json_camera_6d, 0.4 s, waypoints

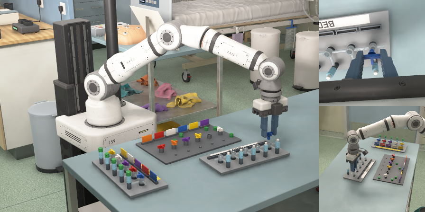R 371 90 1707, 3 94 33, 90 -17 40, 29. Base. Camera 1604, -3 -94 -34
{"arm": {"position": [0.371, 0.090, 1.707], "rotation": [-0.436, -0.288, 0.853, 0.900, -0.169, 0.403], "gripper": 0.029}, "base": [0.000, 0.000, 0.000]}

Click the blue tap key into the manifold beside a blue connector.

{"arm": {"position": [0.373, 0.093, 1.708], "rotation": [-0.470, -0.273, 0.839, 0.882, -0.179, 0.436], "gripper": 0.000}, "base": [0.000, 0.000, 0.000]}
